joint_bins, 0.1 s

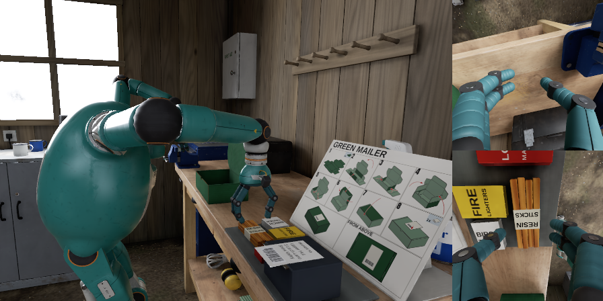R joints 62 96 -52 111 97 -82 -150, 399 -412 69, -1 0 -100, -100 -4 0, 67, tips 0 -43 146, 12 41 146, -12 42 147. L joints 37 128 -27 133 105 -59 -66, 339 399 147, 24 8 -97, 22 97 13, 39, tips 0 28 145, 12 -28 147, -12 -28 147. Torso joints 468. Base. Camera 92 -1129 375, 29 94 -16, 96 -29 1

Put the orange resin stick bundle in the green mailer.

124 125 126 127 124 133 129 136 128 128 128 128 128 128 128 128 128 128 128 128 128 128 128 128 79 128 128 128 128 128 128 128 128 128 128 128 128 128
